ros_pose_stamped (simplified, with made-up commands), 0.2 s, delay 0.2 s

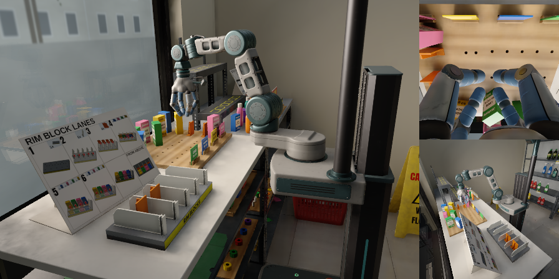R 599 -133 1052, 0 1 -100, 72 70 0, 26, tips 0 -22 157, 22 0 157, 0 23 158, -23 0 158. Base. Camera 5 1202 1395, 32 -89 -31, -94 -33 -4
pose: {position: {x: 0.5991, y: -0.1334, z: 1.0517}, orientation: {x: -0.390, y: -0.921, z: -0.002, w: 0.001}}
gripper: {position: 0.0259}
thumb: {thumb_x: 0.0000, thumb_y: -0.0222, thumb_z: 0.1571}
index: {index_x: 0.0223, index_y: 0.0000, index_z: 0.1571}
middle: {middle_x: 0.0000, middle_y: 0.0227, middle_z: 0.1575}
ring: {ring_x: -0.0225, ring_y: 0.0000, ring_z: 0.1575}
base: {forward: 0.0000, left: 0.0000, turn_left: 0.000}

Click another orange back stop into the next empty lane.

pose: {position: {x: 0.6239, y: -0.2313, z: 1.0395}, orientation: {x: -0.393, y: -0.919, z: 0.000, w: -0.002}}
gripper: {position: 0.0258}
thumb: {thumb_x: 0.0000, thumb_y: -0.0228, thumb_z: 0.1567}
index: {index_x: 0.0230, index_y: 0.0000, index_z: 0.1571}
middle: {middle_x: 0.0000, middle_y: 0.0226, middle_z: 0.1576}
ring: {ring_x: -0.0224, ring_y: 0.0000, ring_z: 0.1576}
base: {forward: 0.0001, left: 0.0000, turn_left: 0.000}
